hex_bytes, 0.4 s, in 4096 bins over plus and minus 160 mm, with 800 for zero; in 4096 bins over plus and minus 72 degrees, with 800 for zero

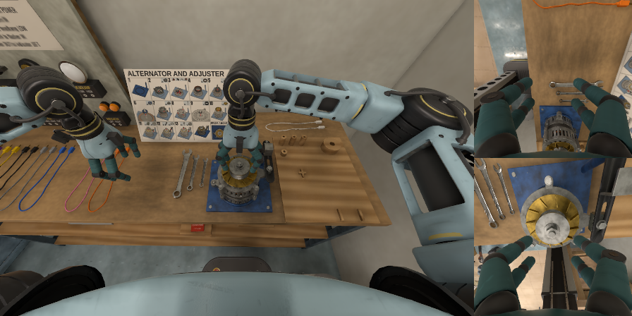R 8 386 258, -2 99 -13, 100 1 -9, 60, tips 19 -38 131, 19 38 131, -19 38 131, -19 -37 131. L -309 381 247, 0 100 0, 1 0 100, 59, tips 18 38 131, 19 -38 131, -19 -38 131, -19 38 131. Base. Head 0 54. Camera 578, 0 81 58, 100 0 0

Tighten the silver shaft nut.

7DDC4C6AE81983E8DB77F800800800800800800800800800800800800800800800800800800774800800800800800800800800800800800800800800800800800
